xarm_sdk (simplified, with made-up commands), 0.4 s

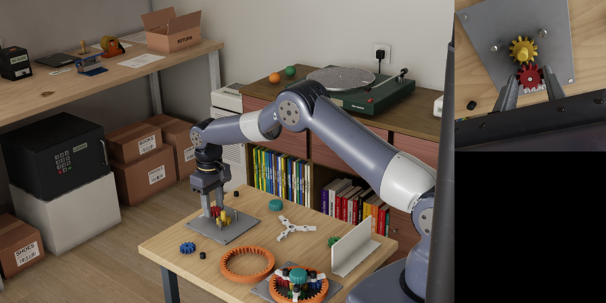R 680 177 838, 0 0 -100, -29 96 0, 39. Base. Camera -570 826 1670, 79 -44 -43, -52 -85 -7
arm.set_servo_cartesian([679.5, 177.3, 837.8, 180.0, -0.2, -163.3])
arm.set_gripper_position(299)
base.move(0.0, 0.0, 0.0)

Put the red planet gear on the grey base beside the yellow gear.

arm.set_servo_cartesian([679.7, 177.5, 828.0, 180.0, -0.2, -163.3])
arm.set_gripper_position(223)
base.move(0.0, 0.1, 0.0)
